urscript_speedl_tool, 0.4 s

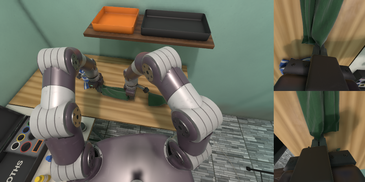R -29 667 401, -1 100 1, 24 -1 97, 7. L -251 666 457, 0 100 -1, -23 -1 -97, 7. Base. Head -6 56. Camera 1460, 0 83 56, 100 0 0

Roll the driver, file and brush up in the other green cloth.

speedl(in_tool([0.002, -0.001, -0.015, 0.00, 0.00, 0.00]), a=5) # right
rq_move(242) # right
speedl(in_tool([0.001, 0.001, -0.012, 0.00, 0.00, 0.00]), a=5) # left
rq_move(238) # left
set_base([0.000, 0.000, 0.000])
set_head([0.00, 0.00])
